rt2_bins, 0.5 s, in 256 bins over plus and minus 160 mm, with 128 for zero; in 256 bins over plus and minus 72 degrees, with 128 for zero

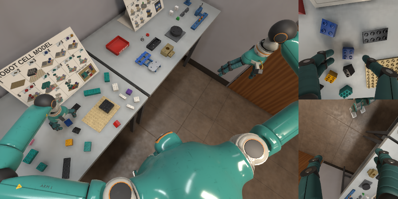R 333 -383 344, 1 0 -100, 40 92 0, 126, tips 0 -75 146, 12 74 147, -12 74 147. L 448 431 41, 0 0 -100, 43 -90 0, 70, tips 0 44 146, 12 -43 147, -12 -43 147. Base. Camera 96 190 875, 38 -24 -89, -32 -94 12

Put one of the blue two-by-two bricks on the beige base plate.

0 128 128 128 128 128 128 0 128 128 128 128 128 128 128 128 128 128 128 117 128 128 127 144 128 123 128 128 133 128 128 133 128 128 128 128
